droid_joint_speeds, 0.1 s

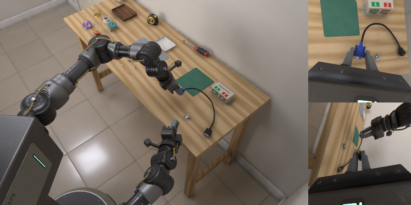R joints 64 -22 -55 47 -37 -2 116, 563 362 133, 12 96 -26, -22 28 93, 12. L joints 84 72 -75 94 -76 -22 -45, 564 585 94, 46 19 -87, 46 -88 5, 33. Torso joints 635. Camera 606 -215 1049, -13 59 -79, 99 13 -6

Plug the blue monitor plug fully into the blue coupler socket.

[0.00, 0.00, 0.00, 0.00, 0.00, 0.00, 0.00, 1.00, 0.55, -0.19, -0.61, 0.07, -0.25, -0.05, 1.09, 1.00, 0.001]
